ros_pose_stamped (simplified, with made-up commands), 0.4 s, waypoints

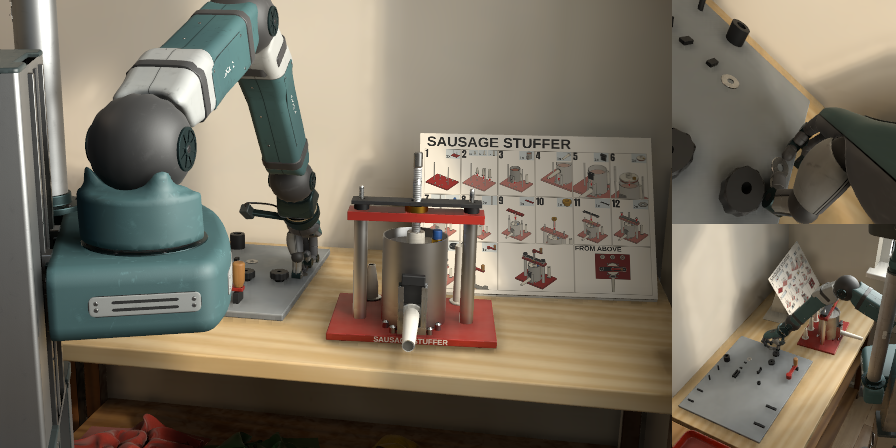R 340 604 858, 0 0 -100, 44 90 0, 9, tips 17 29 107, 18 62 108, 6 44 74. Base. Camera 63 -1047 1391, 19 95 -25, 98 -20 1
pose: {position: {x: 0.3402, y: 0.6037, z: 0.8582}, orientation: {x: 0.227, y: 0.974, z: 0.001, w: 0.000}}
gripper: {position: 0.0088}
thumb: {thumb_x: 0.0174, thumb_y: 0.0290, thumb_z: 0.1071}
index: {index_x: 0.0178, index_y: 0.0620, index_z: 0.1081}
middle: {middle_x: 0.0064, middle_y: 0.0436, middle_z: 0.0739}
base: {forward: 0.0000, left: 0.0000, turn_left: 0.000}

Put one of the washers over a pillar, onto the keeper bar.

pose: {position: {x: 0.3401, y: 0.6027, z: 0.8561}, orientation: {x: 0.226, y: 0.974, z: 0.000, w: -0.001}}
gripper: {position: 0.0000}
thumb: {thumb_x: 0.0174, thumb_y: 0.0320, thumb_z: 0.1051}
index: {index_x: 0.0179, index_y: 0.0581, index_z: 0.1063}
middle: {middle_x: 0.0065, middle_y: 0.0436, middle_z: 0.0709}
